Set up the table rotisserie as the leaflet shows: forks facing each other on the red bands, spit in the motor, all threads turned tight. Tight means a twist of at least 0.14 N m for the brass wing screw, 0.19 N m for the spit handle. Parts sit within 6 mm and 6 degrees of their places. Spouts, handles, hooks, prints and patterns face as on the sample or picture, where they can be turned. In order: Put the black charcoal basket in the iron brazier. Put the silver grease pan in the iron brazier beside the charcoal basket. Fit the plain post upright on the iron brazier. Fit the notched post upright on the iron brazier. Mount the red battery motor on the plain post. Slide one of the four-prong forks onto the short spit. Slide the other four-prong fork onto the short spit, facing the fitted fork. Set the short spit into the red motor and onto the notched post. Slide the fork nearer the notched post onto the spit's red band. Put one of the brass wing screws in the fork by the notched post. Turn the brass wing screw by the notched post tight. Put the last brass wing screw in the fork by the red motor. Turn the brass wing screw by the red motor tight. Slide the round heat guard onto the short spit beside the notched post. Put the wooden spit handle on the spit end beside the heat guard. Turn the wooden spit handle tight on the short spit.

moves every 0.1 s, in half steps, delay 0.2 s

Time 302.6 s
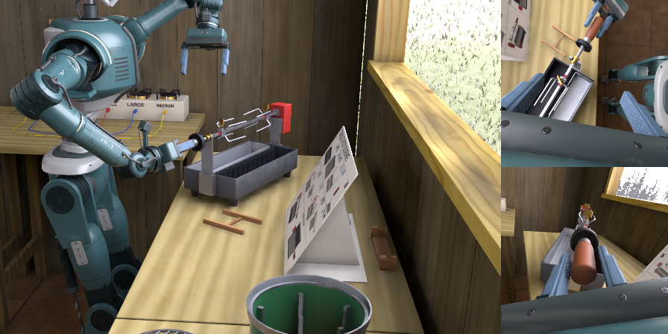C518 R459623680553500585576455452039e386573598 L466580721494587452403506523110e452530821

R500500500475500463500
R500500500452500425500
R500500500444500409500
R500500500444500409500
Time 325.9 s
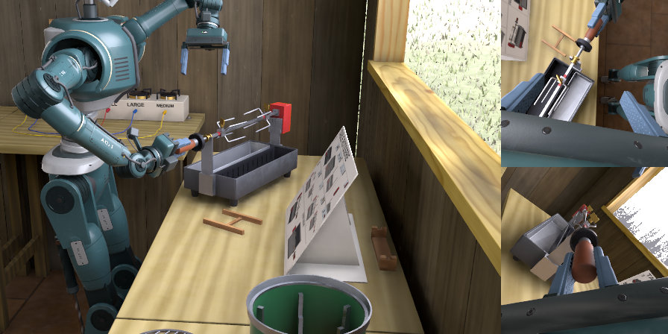C518 R459623680554499584549419468027e387572598 L466580721494587452403506523110e452530821

R500500500513500522500
hold
hold
R500500500498500500512
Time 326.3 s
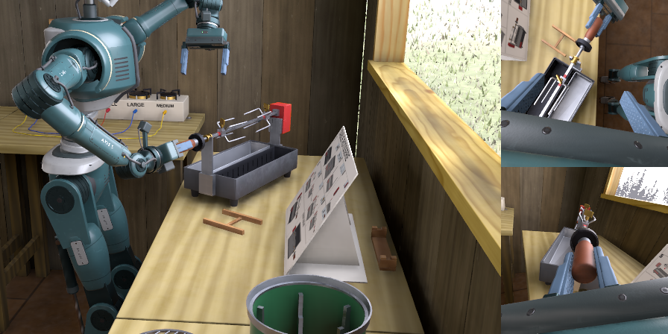C518 R459623680554500584575455452027e387572598 L466580721494587452403506523110e452530821

hold
hold
hold
hold
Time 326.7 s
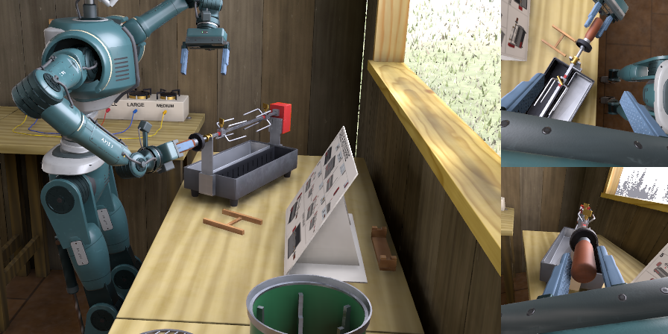C518 R459623680554500584575455452039e387572598 L466580721494587452403506523110e452530821

hold
R500500500477498461500
R500500500454498425500
R500500500442500409500
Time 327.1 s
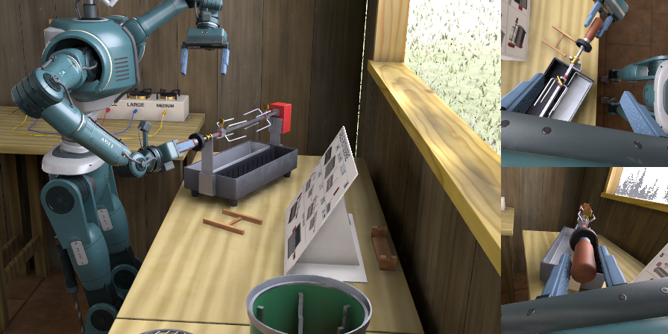C518 R459623680554500584575455452039e387572598 L466580721494587452403506523110e452530821

R500500500442500407500
R498500500442498407500
R500500500442498407500
R500500498442500407500
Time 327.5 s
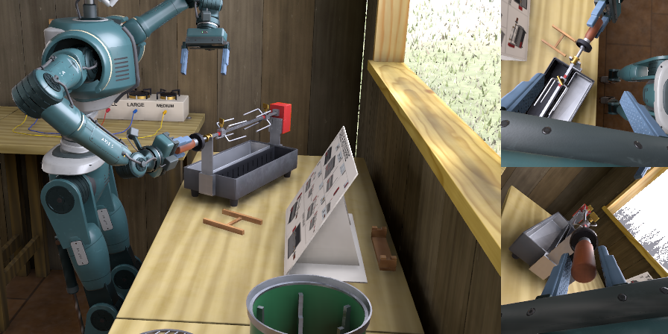C518 R459623680553500585532408480039e387572598 L466580721494587452403506523110e452530821

R500500500442500407500
R500500500442500407500
R500500500440500407500
R500500500440500407500
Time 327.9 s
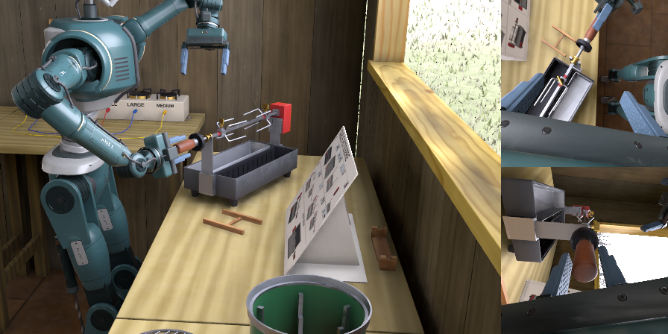C518 R459623680553500585474405516039e387572598 L466580721494587452403506523110e452530821

R500500500442498407500
R500500500442498407500
R500500500442500407500
R500500500442500407500
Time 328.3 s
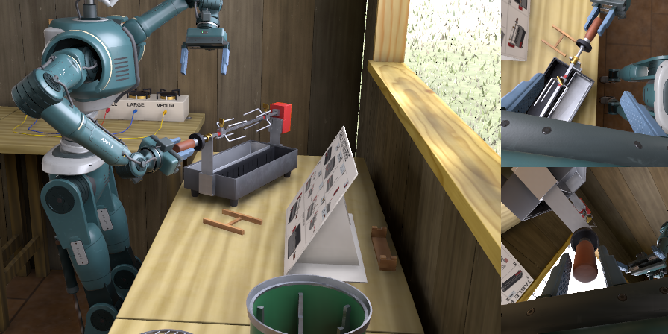C518 R459623680553500585421465550039e387572598 L466580721494587452403506523110e452530821

R500500500442500409500
R500500500442500407500
R500500500440500407500
R500500500440500407500
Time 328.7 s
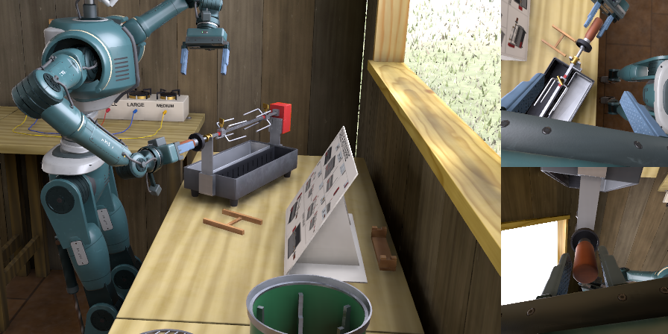C518 R459623680553500585423543548039e387572598 L466580721494587452403506523110e452530821

R500500500442498407500
R500500500442498407500
R500500500446500413500
R500500500465500445500
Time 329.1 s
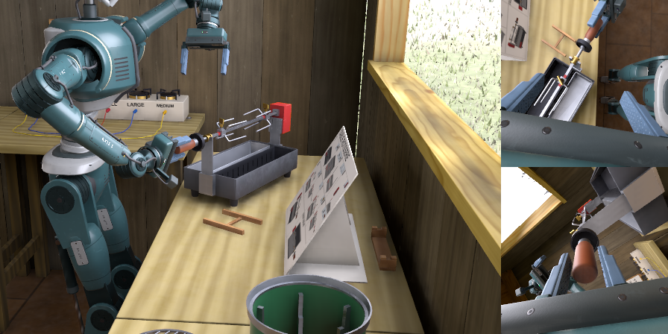C518 R459623680553500585473595517039e386572598 L466580721494587452403506523110e452530821

R500500500486500480500
hold
hold
R500500500500500500461
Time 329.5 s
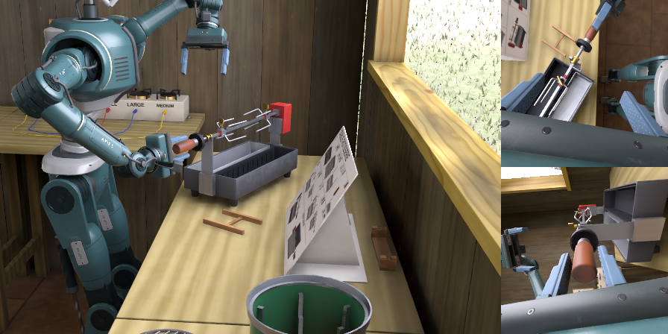C518 R459623680553500585514599491039e386572598 L466580721494587452403506523110e452530821

hold
hold
hold
hold
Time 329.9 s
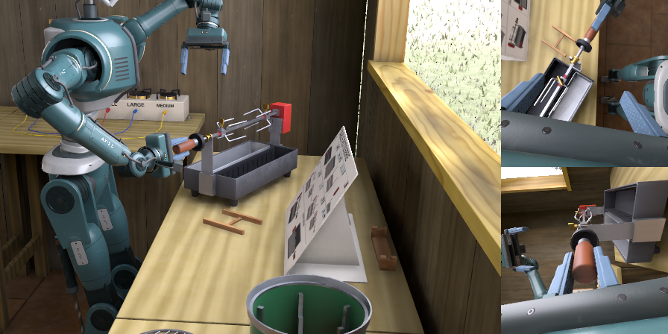C518 R459623680553500585514599491028e386572598 L466580721494587452403506523110e452530821

hold
R500500500523500537500
R500500500544500573500
R500500500554500587500
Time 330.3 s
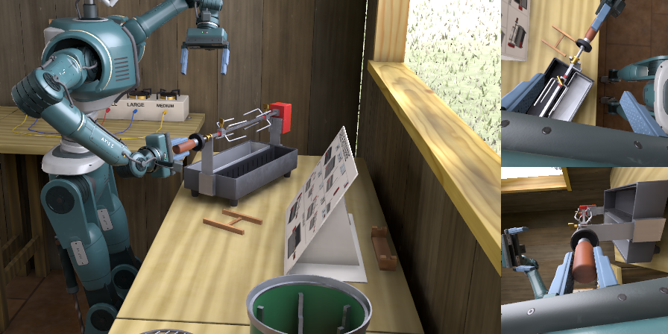C518 R459623680553500585512599492027e386572598 L466580721494587452403506523110e452530821

R500500500554502587500
R500500500554502589500
R500500500554502589500
R500500500554500589500
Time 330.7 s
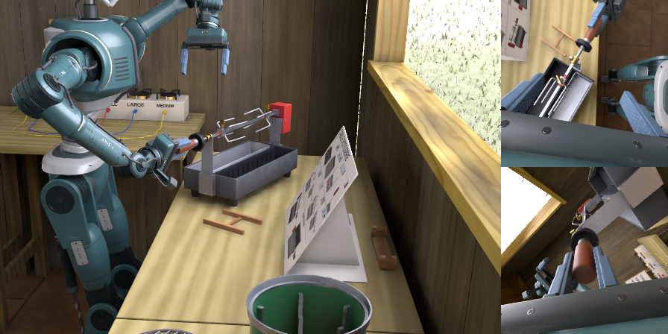C518 R459623680553500585452583530027e387572598 L466580721494587452403506523110e452530821

R500500500554500589500
R500498500554500589500
R500498500554500591500
R500500500554500591500
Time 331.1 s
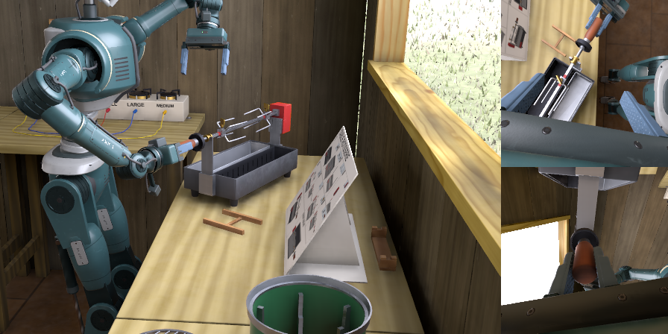C518 R459623680553499585417521552027e387573598 L466580721494587452403506523110e452530821

R500500500550502583500
R500500500531500553500
R500500500512500520500
hold
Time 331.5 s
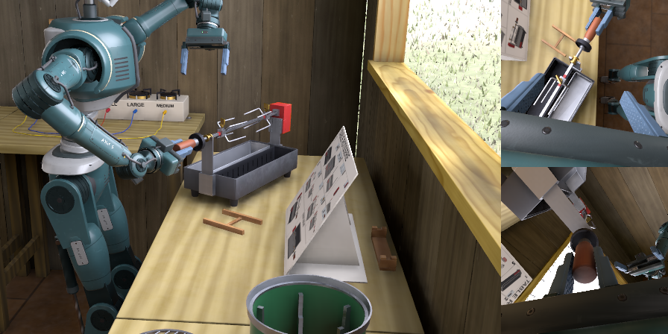C518 R459623680553500585426452546027e387572598 L466580721494587452403506523110e452530821

hold
hold
R500500500519500534500
R500500500540500569500
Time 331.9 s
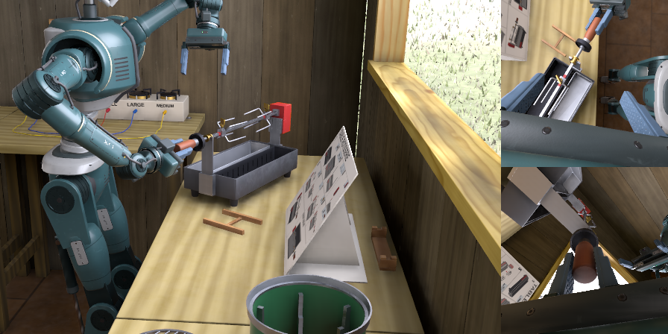C518 R459623680553499585427448545027e387573598 L466580721494587452403506523110e452530821

R500500500550500583500
R500500500550500583500
R500500500550500583500
R500500500550500583500
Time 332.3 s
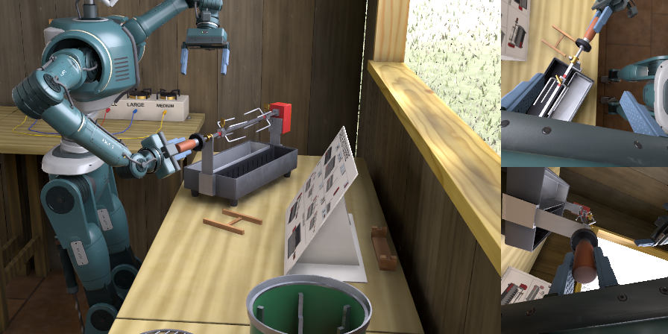C518 R459623680553499585461411524027e387573598 L466580721494587452403506523110e452530821

R500500500550500583500
R500502500550500583500
R500502500550500585500
R500502500550500585500
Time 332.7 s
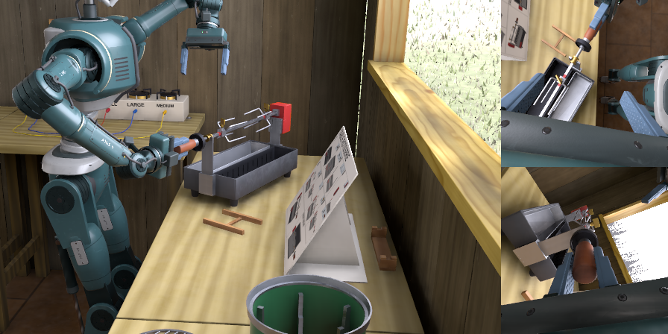C518 R459623680553499585511401492027e387572598 L466580721494587452403506523110e452530821

R500502500550500583500
R500502498546500579500
R500502498529500551500
R500502500510500520500
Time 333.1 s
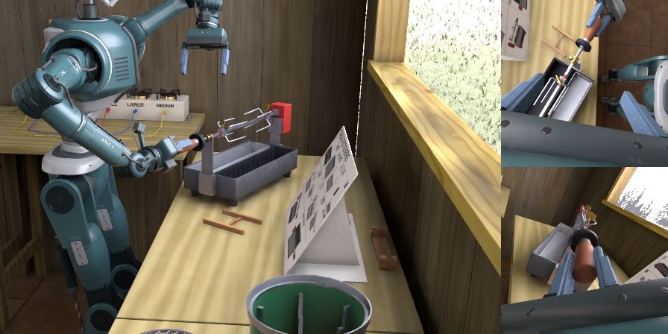C518 R459622680553499585568441457027e387572598 L466580721494587452403506523110e452530821

hold
hold
R500504500498500502512
hold
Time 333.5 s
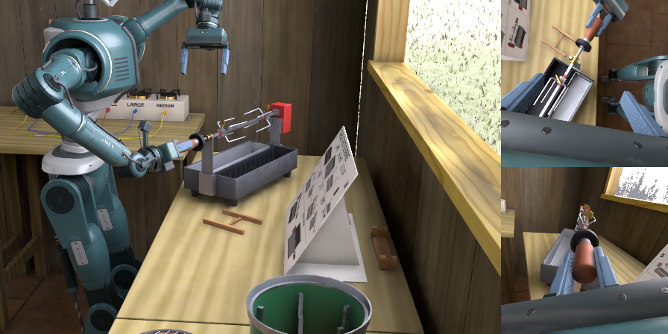C518 R459622680553499585576456452027e387572598 L466580721494587452403506523110e452530821

R500500500
hold
hold
hold
